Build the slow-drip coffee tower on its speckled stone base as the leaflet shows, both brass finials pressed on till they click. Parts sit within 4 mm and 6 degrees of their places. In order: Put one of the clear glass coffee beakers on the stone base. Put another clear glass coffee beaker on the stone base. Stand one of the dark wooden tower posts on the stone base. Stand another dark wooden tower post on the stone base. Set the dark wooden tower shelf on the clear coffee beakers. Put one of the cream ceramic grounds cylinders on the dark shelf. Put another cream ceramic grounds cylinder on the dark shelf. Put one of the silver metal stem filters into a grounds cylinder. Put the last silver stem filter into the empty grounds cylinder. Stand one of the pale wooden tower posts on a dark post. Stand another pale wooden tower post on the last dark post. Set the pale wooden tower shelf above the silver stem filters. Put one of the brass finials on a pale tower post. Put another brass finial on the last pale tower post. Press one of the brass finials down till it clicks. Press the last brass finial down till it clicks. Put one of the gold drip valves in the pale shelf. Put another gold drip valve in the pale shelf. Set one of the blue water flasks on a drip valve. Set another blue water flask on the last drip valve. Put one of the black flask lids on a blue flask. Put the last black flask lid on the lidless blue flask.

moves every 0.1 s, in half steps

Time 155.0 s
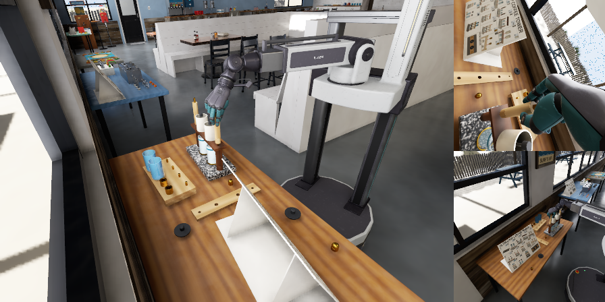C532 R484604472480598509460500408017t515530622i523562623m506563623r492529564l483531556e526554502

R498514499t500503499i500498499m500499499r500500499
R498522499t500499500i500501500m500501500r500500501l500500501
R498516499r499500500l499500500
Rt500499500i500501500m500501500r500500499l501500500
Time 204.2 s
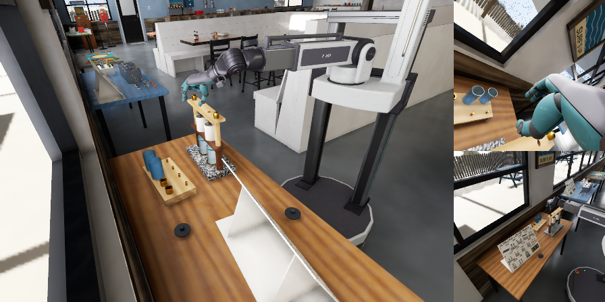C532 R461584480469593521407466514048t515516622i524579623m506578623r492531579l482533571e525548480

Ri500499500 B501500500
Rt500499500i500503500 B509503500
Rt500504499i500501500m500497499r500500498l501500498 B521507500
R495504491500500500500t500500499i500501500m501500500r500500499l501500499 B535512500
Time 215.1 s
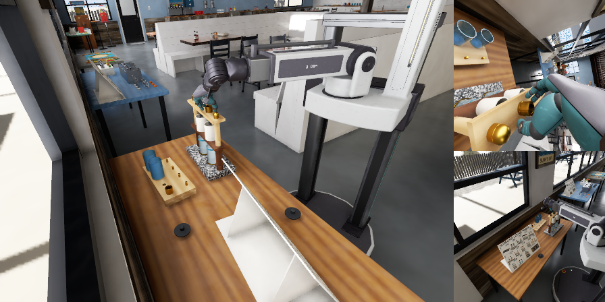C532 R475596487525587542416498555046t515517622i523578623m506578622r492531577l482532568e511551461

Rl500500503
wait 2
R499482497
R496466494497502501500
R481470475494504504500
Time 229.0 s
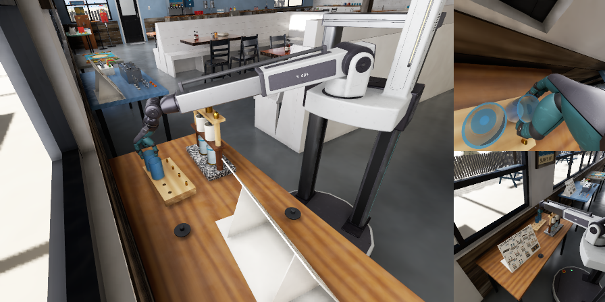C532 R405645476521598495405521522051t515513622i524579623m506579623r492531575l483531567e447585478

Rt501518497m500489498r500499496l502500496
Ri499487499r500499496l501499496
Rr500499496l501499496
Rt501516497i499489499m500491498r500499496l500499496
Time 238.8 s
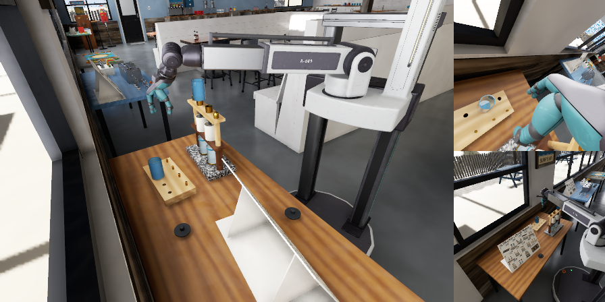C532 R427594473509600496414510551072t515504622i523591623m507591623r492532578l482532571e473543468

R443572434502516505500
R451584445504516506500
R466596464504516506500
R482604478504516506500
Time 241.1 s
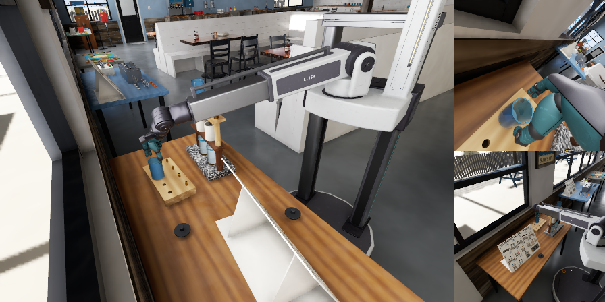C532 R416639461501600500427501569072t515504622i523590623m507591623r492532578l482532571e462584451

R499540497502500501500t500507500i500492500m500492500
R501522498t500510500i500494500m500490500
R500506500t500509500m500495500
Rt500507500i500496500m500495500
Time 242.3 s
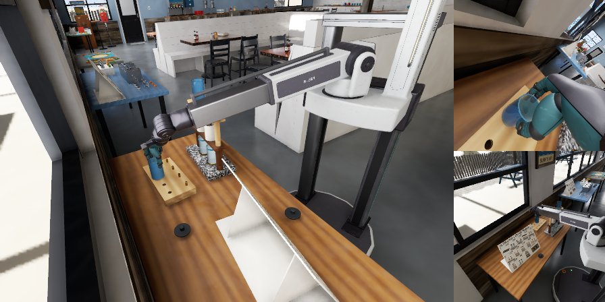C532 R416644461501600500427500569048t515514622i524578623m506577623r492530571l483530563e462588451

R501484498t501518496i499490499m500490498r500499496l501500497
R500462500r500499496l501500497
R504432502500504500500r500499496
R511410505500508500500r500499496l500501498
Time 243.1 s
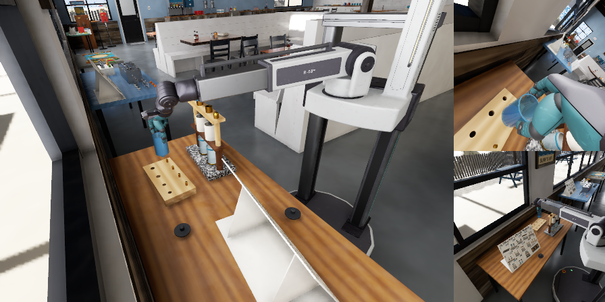C532 R427614466501600500437500577048t515514622i524578623m507577623r492529565l483531557e470564453

R568422533500516500500
R570422534500518500500
R570424534501518498500
R568424533501516498500
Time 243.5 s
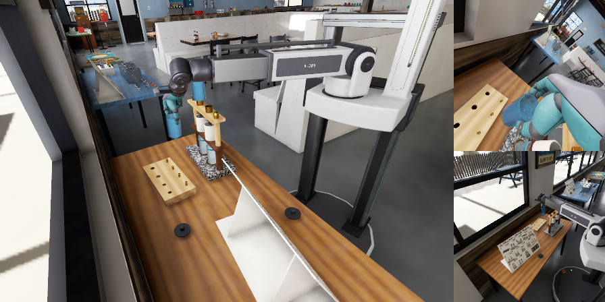C532 R442598473500600500447501585048t515514622i524578623m507577623r492529565l483531557e482550458

R567424535501516498500
R570422534501516498500
R568422533501516498500
R568422533501518498500
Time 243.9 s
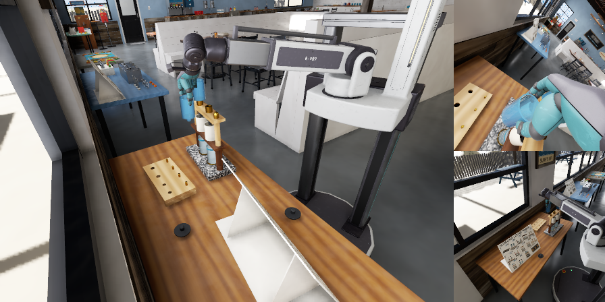C532 R457581480500600499457501590048t515514622i524578623m507577623r492529565l483531557e495536463

R568424533499518497500
R568426533499516497500
R567438532501514498500
R561456530501514498500
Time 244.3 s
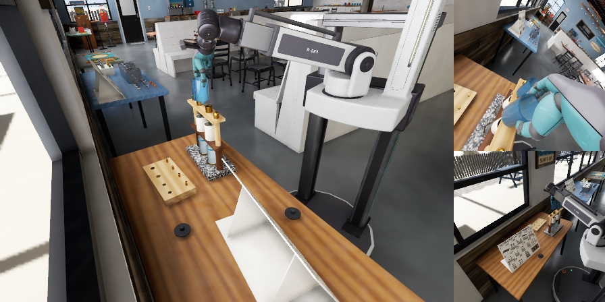C532 R472566487500600499468501595048t515514622i524578623m507577623r492529565l483531557e506523468

R538492518501510498500
R514520507
R500522500
hold
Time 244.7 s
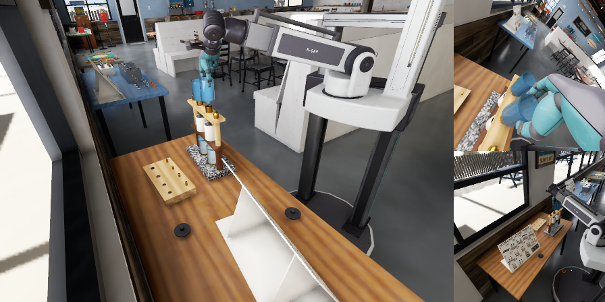C532 R476569489501600499471501596048t515514622i524578623m507577623r492529565l483531557e510524470

hold
hold
R498502499502500496500
R496504498
R496506498
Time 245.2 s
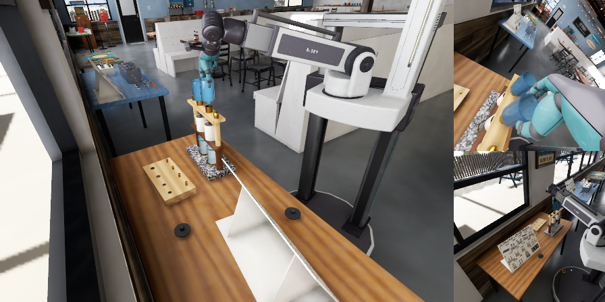C532 R475569489503600499471501596048t515514622i524578623m507577623r492529565l483531557e509525469

R498506499
R498508499
R498510499
R499512497t502518496r500500497l501500500
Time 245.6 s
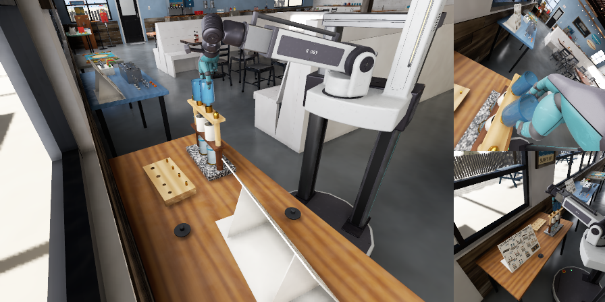C532 R475571489502600499471501596048t515514622i524578623m507577623r492529565l483531557e509526469

R499510497
R499506497
hold
hold
hold
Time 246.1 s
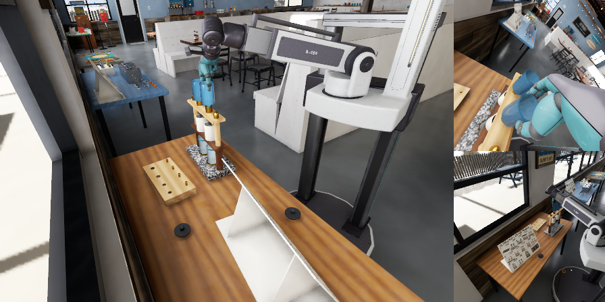C532 R475572489503600499471501596048t516514622i524578623m507577623r492528564l483531556e509528469

R498514499t501509499i499495500m500495499r500500499
R498524499t499500500i500499500m500500499r500500501l500500501
R498518499t500499500i500501500m500501500r499500500l499500500
Rr500500499l501500500
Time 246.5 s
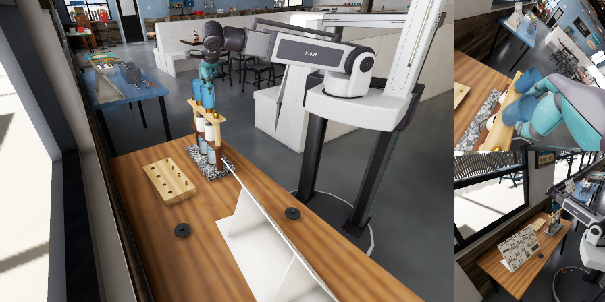C532 R475576489503600499471501596051t516513622i524579623m507578623r492528565l483531557e509530469

Rt500499500i500501500m500501500r500500499l501500500
R499500497i500501500m500501500l501500500
Rt500495500i500505500m500505500r500500501l500500501
Rt500492499i500508500m500509500r499501505l500500505
Rt500492500i500510500m500511500l500499507
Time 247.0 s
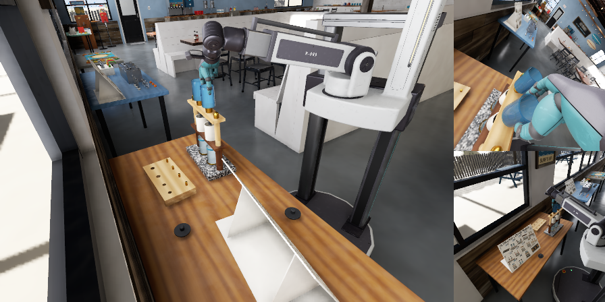C532 R475576489503600499471501596061t516508622i524584623m507584623r492529566l483530558e509530469

Rt499496500l500501507
Rr500502507l500501505
Rm500501500r500502507
Rr500501506
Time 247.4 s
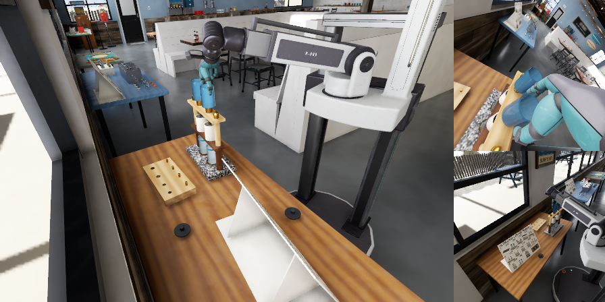C532 R475576489503600499471501596072t515504622i524591623m507591623r492531575l482531565e509530469

Rl500501506
hold
hold
R499482497l500501502
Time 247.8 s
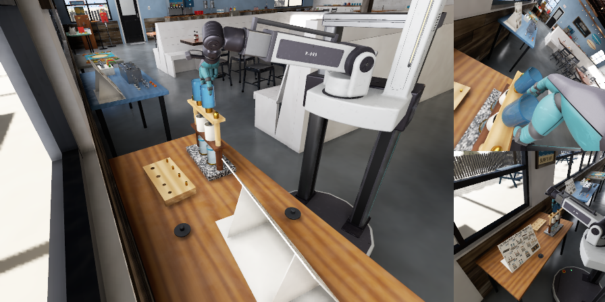C532 R475576489503600499471501596072t515504622i524591623m507591623r492531578l482532570e509530469

R499458497t500502500i500498500m500498500
R502428492t500505500i500495501m500495500
R507416481t500509500i500492500m500492500
R523446453t500511500i500490500m500490500
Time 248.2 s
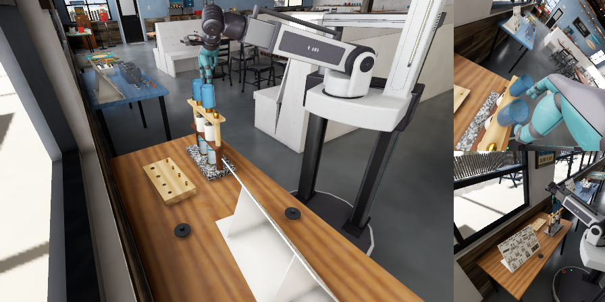C532 R476562487502600499471501596063t515508622i524586623m507587623r492531578l482532570e510519468

R537494424t500509500i500490500m500489500
R544532410t500506500i500490500m500489500
R545554413t500504500i500495500m500495500
R544564415t500505500i500495500m500495500
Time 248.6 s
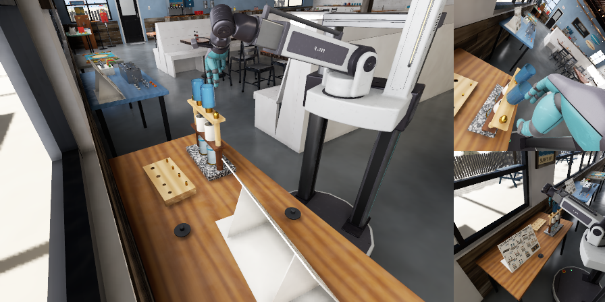C532 R485566470502600500471501596041t515518622i524574623m507574623r492531578l482532570e517523454

R546566415t500506500
R547566416498502499500t500499499i500496500m500496499
R550564420t500500499i500499500m500499500
R554564422t500502500
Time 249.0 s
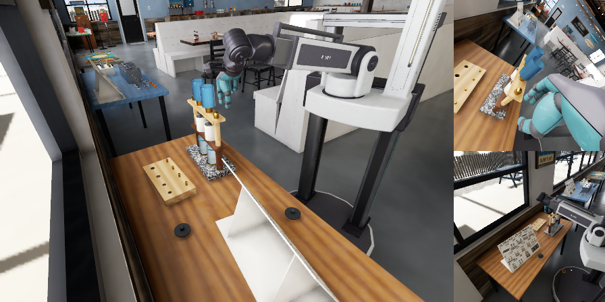C532 R495580453502600500472500596035t515520622i524570623m507571623r492531578l482532570e526534440

R558562426t501507499i499498499m500498499r500500499l501500500
R562562428t500501500i499500500m499500500l500500501
R566562432t500501500
R570562434m500501501l500500501
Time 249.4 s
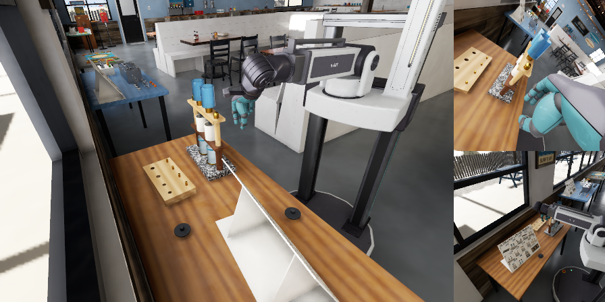C532 R508593437502600500471500596032t515524622i523570623m506570623r492531578l482532570e538545428

R573560437498500499500i501501500
R577558442
R580558445
R580558445
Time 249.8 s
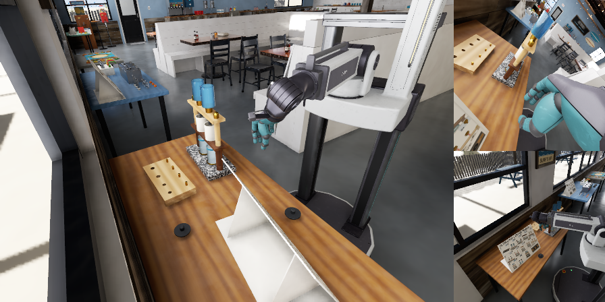C532 R525606424501600500471500596032t515524622i524571623m506571623r492531578l482532571e551555418

R580558445
R579558447
R578560449
R572572453
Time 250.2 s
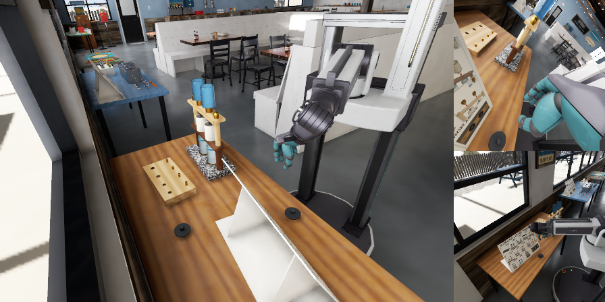C532 R542618413501600500471500596032t515524622i524571623m506571623r492531578l482532571e565565409

R559584460
R538596472
R521604484498500499500
R508602493
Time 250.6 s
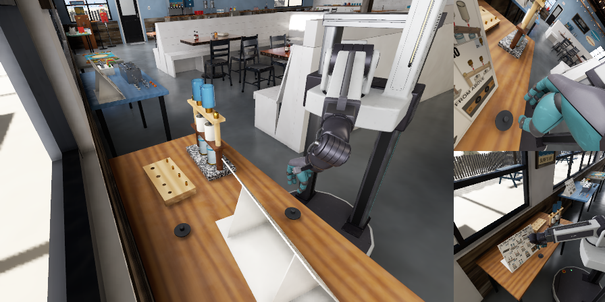C532 R551639406501600500471500596032t515524622i524571623m506571623r492531578l482532571e572582403

R501592498
R500572500
R499548502
R497524501
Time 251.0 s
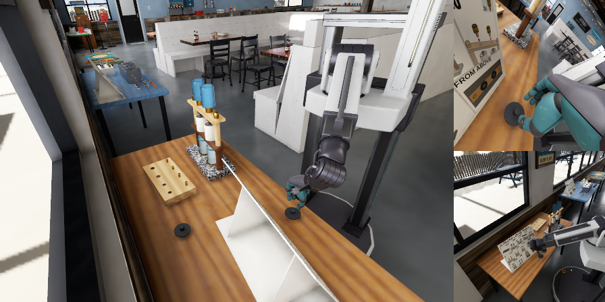C532 R552655406501600500471501596032t515524622i524571623m506571623r492531578l482532571e572595402

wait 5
R497500501
hold
hold
hold
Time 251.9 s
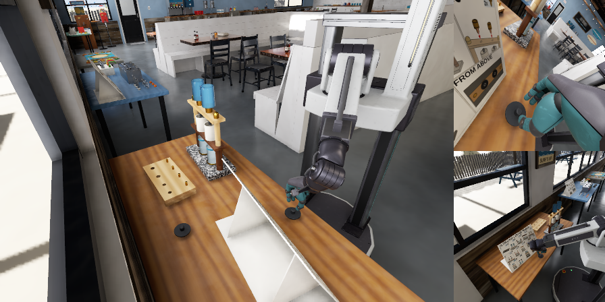C532 R552656406501600499471501596032t515524622i524571623m506571623r492531578l482532571e572595402

R497520501502500501500
R497540501t500501500i500498500m500497500
R498544499t500505500i500495500m500494500
R498534499m500494500
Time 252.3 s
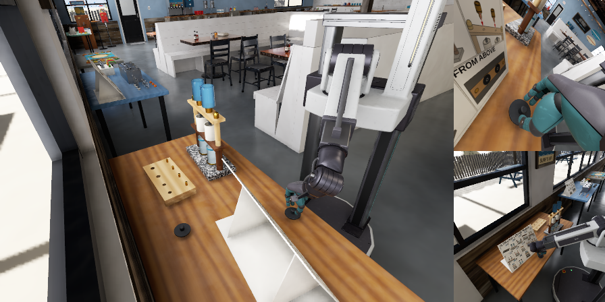C532 R552662406500600500471500596028t515525622i524569623m506568623r492531578l482532571e572601401

R498518499t500504500i500495500m500494500
Rt500504500i500495500m500494500
Rt500504500i500495499m500494499
Rt500504500i500495499m500494499
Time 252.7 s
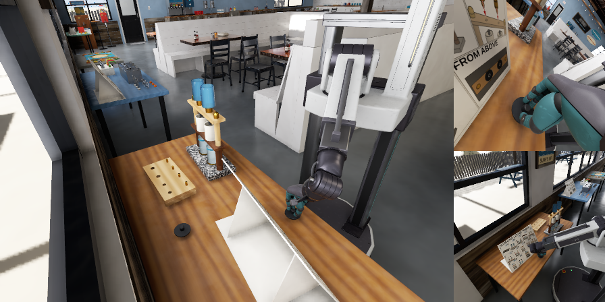C532 R552664406501600500471500596016t515531622i524563623m506560623r492531578l482532571e572603401

Rt500504500i500496499m500494500
Rt500504500i500499500
Rt500499500m500501500
hold
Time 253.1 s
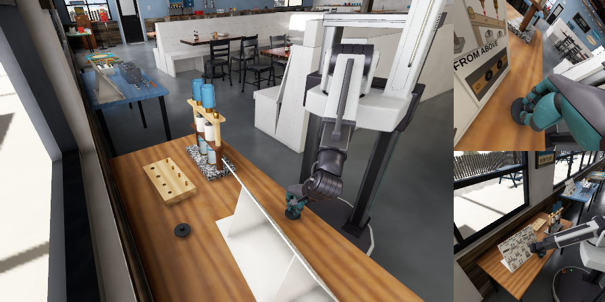C532 R552664406501600500471500596011t516533622i524560622m506557624r492531578l482532571e572603401

Ri500499500
hold
hold
Ri500497499
